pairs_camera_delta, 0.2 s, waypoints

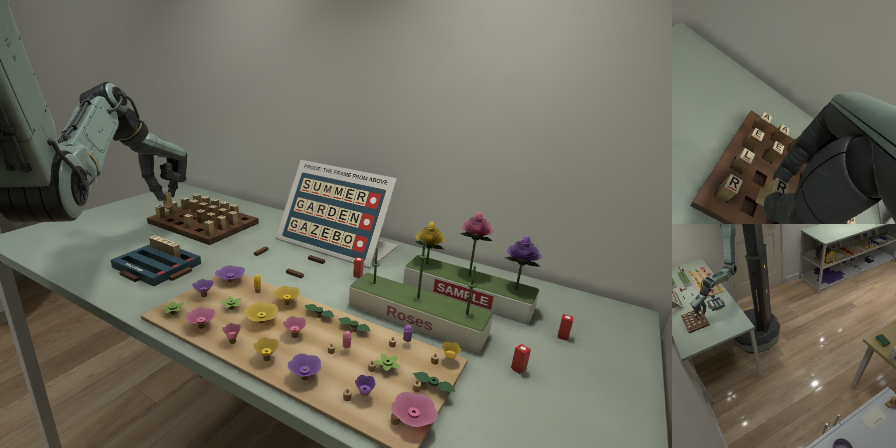R -422 -80 1101, -1 92 40, 58 -32 75, 2, tips 19 40 148, 21 70 150, 8 54 77, -13 51 68. Camera 445, 3 -93 -38

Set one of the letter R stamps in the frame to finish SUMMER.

position x=+13 y=-3 z=-26 rotation rx=+0.1 ry=+0.4 rz=+0.2 grip=-2 thumb thumb_x=+1 thumb_y=+13 thumb_z=-4 index index_x=+2 index_y=-12 index_z=-4 middle middle_x=+0 middle_y=+0 middle_z=+0 ring ring_x=+0 ring_y=+0 ring_z=+0
